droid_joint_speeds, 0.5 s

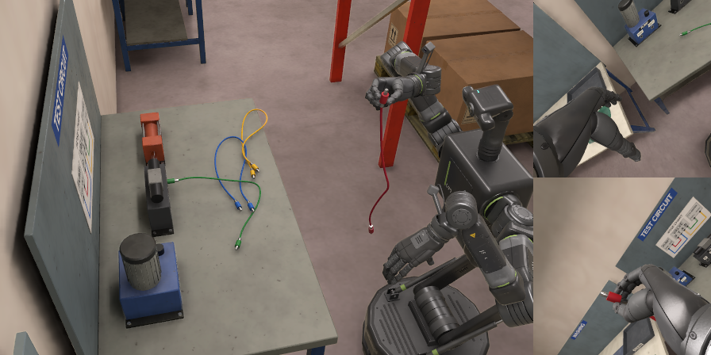R joints 149 22 -87 94 -121 59 -12, 449 72 1515, 49 87 11, 87 -49 -1, 11, tips 15 32 124, 25 58 125, 6 56 125, -10 43 56, -22 42 51. L joints 107 60 -52 98 84 -114 33, 434 353 1192, -12 0 -99, -99 0 12, 96, tips 15 12 123, 21 -106 124, 4 -106 125, -13 -107 122, -28 -104 102. Torso joints 247. Base. Camera 977 1102 2264, -16 -72 -67, -98 21 1

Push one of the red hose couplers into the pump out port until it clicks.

[0.01, -0.01, 0.01, -0.04, -0.01, 0.00, -0.01, 1.00, 0.002, 0.000, 0.000, -0.002, -0.002, -0.001, 0.000, 0.000, 0.000, 0.000, 0.000, 0.000, 0.000, 0.000, 0.000, 0.00, 0.00, 0.00, 0.00, 0.00, 0.00, 0.00, 0.00, 0.000, 0.000, 0.000, 0.000, 0.000, 0.000, 0.000, 0.000, 0.000, 0.000, 0.000, 0.000, 0.000, 0.000, 0.000, 0.000, 0.000, 0.000, 0.000]
